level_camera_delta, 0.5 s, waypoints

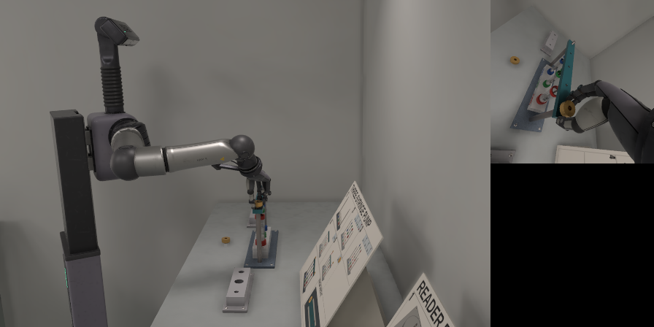R 17 415 1374, -1 100 -1, 52 1 85, 30, tips 13 18 105, 20 61 105, 5 61 105, -8 34 55. Base. Camera 604, -1 21 98, 100 4 0

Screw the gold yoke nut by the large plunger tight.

R501498502502396499489t500505500i500493500m500494500r500500500 B500500500
